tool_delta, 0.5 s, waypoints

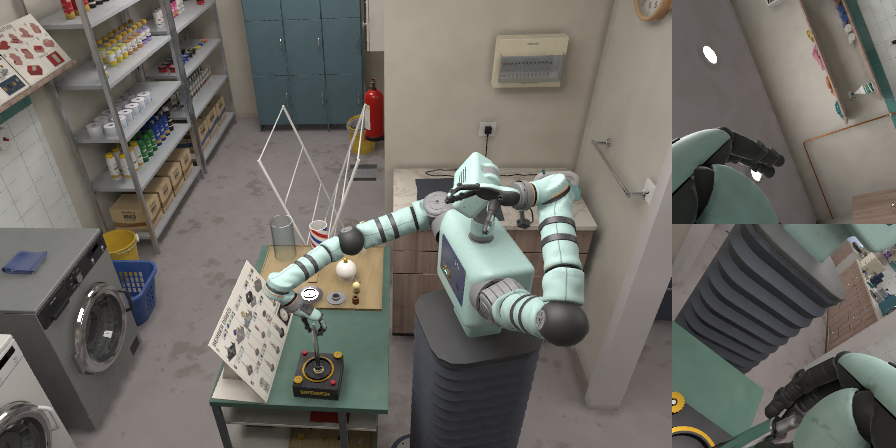R -137 1230 1184, 0 100 0, 96 0 -29, 17, tips 13 24 104, 20 54 105, 5 55 105. L 241 629 920, -71 21 -67, 68 44 -58, 81, tips 13 10 103, 18 -89 104, 3 -90 105. Base. Camera 2340, -3 57 82, 100 6 0

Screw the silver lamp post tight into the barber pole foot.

R502499499500500500491t500504500i500496500m500495500 L501497497500500500500t500500500i500500500 B500500500
